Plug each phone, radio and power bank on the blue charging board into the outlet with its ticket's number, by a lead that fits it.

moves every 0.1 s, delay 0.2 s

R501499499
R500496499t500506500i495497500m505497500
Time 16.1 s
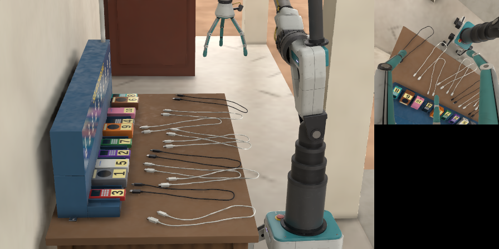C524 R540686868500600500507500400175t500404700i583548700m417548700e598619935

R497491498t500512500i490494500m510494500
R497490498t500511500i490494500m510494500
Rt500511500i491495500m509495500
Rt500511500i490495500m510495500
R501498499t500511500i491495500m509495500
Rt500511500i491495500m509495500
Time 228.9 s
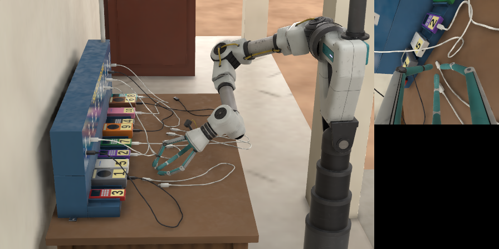C524 R479749724421560490560580507023t500482700i516509700m484509699e541676817

hold
hold
R494501497500506500500
R488502495500512500500
R483503492501517500500
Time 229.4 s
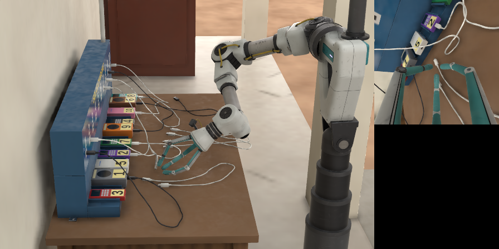C524 R482749725421560490560580507023t500482700i516509700m484509699e541677817

R481502491501519500500
R480503491500519500500
R480505492500517500500
R483509494500511500500
R487513496
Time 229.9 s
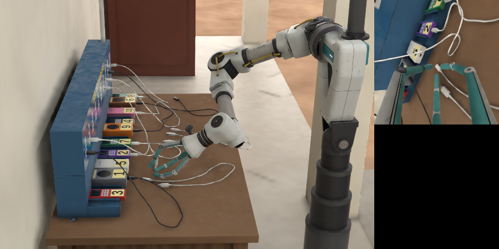C524 R473751723421560511560580492023t500482700i516509700m484509699e538682804

R493513498
R497511500
R500507500500500501500
R501504499
hold
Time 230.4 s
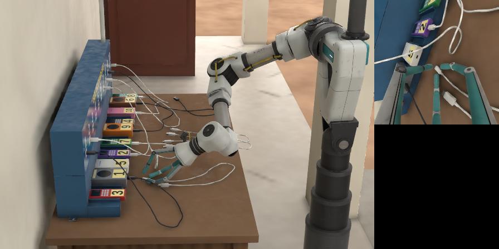C524 R468756722422561516559580488023t500482700i516509700m484509699e537685796

Ri500502500
Rm499502501
Rt500502499i498501499m501501500
Rt500506498i493498498m506498498
Rt500510497i487494496m512494496
Rt500513496i484491494m516492494
Rm514493495
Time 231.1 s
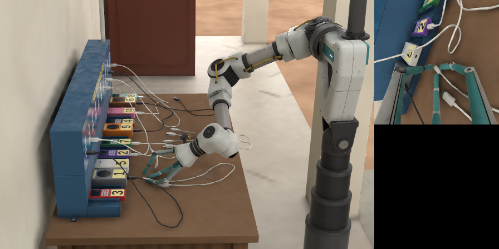C524 R469757722422560516559580488018t500484699i513507698m487507699e537686796

Ri486495495
R501499499t500500501i489498497m511498497
R501501499t500503499i485496495m514496495
R501502499
hold
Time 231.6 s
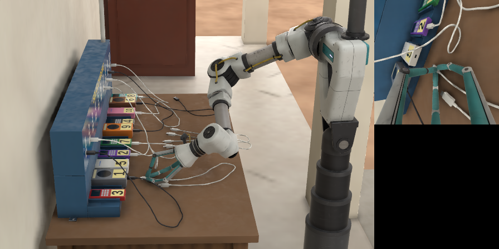C524 R469757722422560516559580488004t500495696i510502697m490502697e537686796

Rm515496495
hold
hold
R501489500500497500500t500505498i481494493m518494493e497490507
R500479502500493500500t500506498i480493492m519493492
R495469506500488500500m520493492
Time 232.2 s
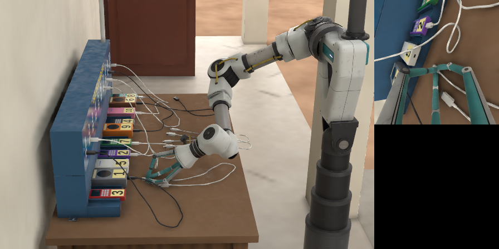C524 R469758722422560516559580488003t500496695i510501697m490502698e537687796

R491468510500484500500
R485475511500485500500i480494492
R483485509500488500500m520494492
R487493504
R494496501
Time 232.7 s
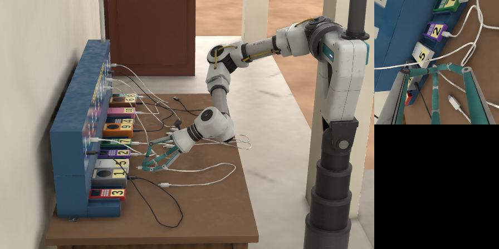C524 R465747725420560501560580499003t500497695i510501697m490502697e537677808

hold
hold
R497499499
R494499499
R492499499m521494492
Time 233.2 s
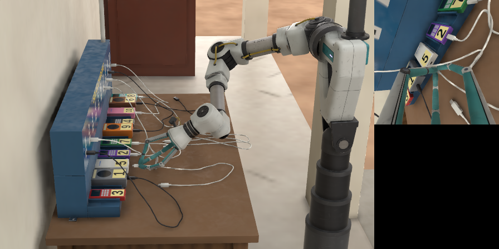C524 R462746725420560498560580501003t500497695i510501697m490502697e537674811

R492499499t500508497i479492492m521492492
R493499499
R494498499
hold
hold
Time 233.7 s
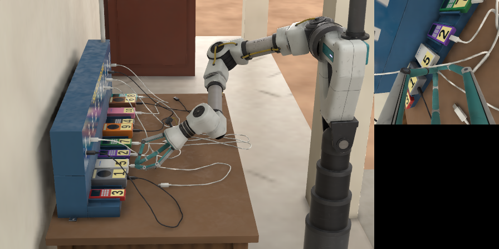C524 R459746725420560498560580501002t500498695i510501698m490502698e537674810

hold
R496499500t500508497i477491490m523490490
R494499500t500509497i476490490m524490490
R493499499i475490490
R492499499t500509497m524489490
R491498499i475489489m525488489
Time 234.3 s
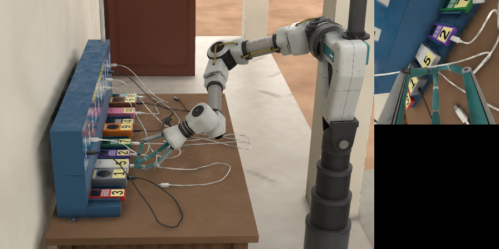C524 R458746725420560498560580501001t500499695i510502698m490503698e537674810

R491498499
Rt500509496i474488489
R494499500
R496500500t500508497
R501501500
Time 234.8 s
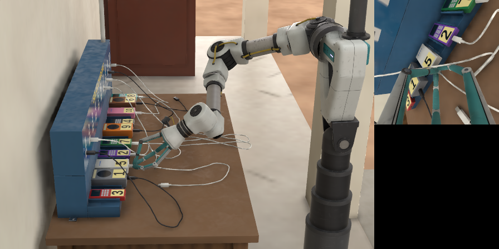C524 R457745725420561498561580501001t500501695i510503698m490503698e536673810

hold
Rt500508497
Rm525491490
hold
Rt500508497i474492489m525491489
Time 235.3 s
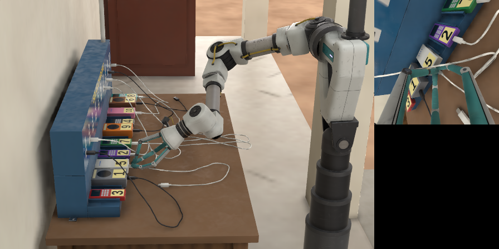C524 R456746725420560498560580501000t500501694i509499698m491499697e537674810

Ri474492489m526491489
Ri475491489m525491489
Rt500501500i482496493m518496493
Rt500488503i497504498m504504498
Rt500480505i507510501m494509501
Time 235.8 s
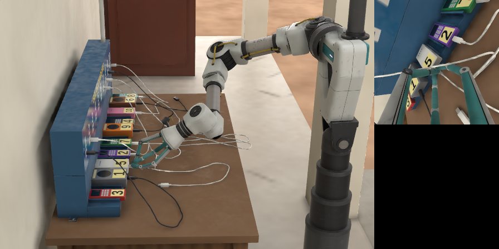C524 R456746725420560498560580501001t500503694i508498698m491499698e537674810

Rt500480506i508510502m492511502
Rt500487504i506508502m494510502
hold
Rt500499500m500501500
R502497499
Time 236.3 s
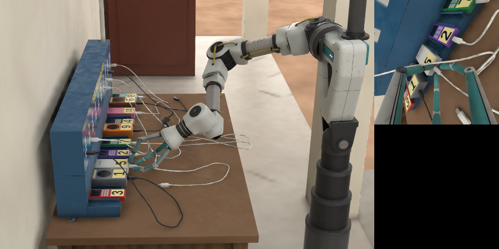C524 R456746725420560498560580501024t500482700i516509700m484510699e537674810

R504489499m500499500
R507479499
R511467499e498481509
R516458499t500498500i502501500m498501500
R522453496501499500500
R528455491i501501500m499501500
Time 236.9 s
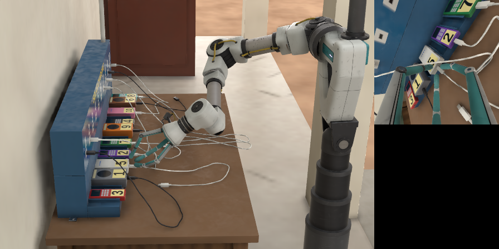C524 R458740725420560498560580501024t500482700i516509700m484509699e536671811

R533473481
R536497474500499500500
R533523476
R528539485
R522545494500499500500
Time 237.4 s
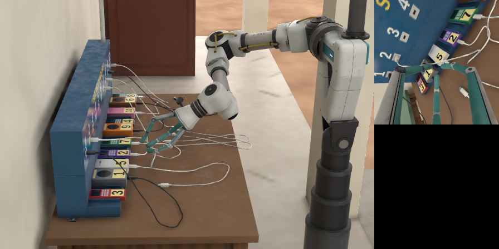C524 R470726720420560497560580502028t500480700i518510700m482510699e535665811

R516543498e506522496
R512535500
R509526499
R506514499
R504506499
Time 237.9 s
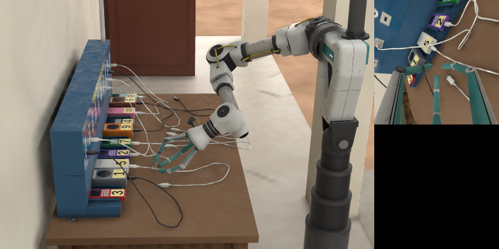C524 R479744716420560496560580503028t500480700i518510700m482510699e536676806

hold
hold
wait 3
R505503495
R510508491
R513515488501501500500
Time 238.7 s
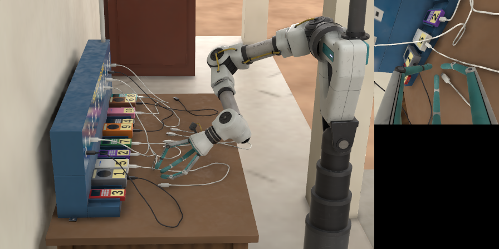C524 R480748716420560496560580503028t500480700i518510700m482510699e537678806

R512517489
R509517492
R505513496
R502508498
R501505499
